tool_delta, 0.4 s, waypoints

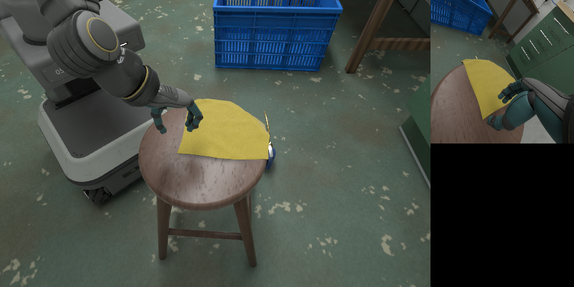R -88 356 309, -10 99 -4, 94 11 33, 39, tips 12 14 104, 17 65 106, 3 65 105. Camera 879, -2 80 60, 100 3 0

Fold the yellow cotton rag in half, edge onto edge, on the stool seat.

R499504563499500498501t500499500i501500500m500500500
